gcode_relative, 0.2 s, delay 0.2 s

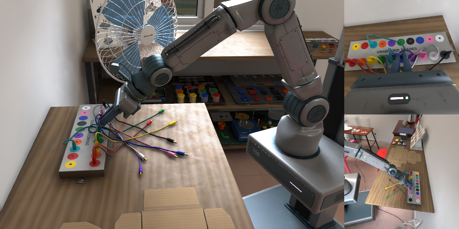R 695 -167 52, 67 -24 -70, -34 -94 -1, 9. Camera 869 646 545, -38 -78 -50, -90 43 2

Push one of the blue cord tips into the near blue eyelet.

G91 G1 X0.2 Y-0.2 Z-4.7 A0.2 B0.2 C0.0 S0.0
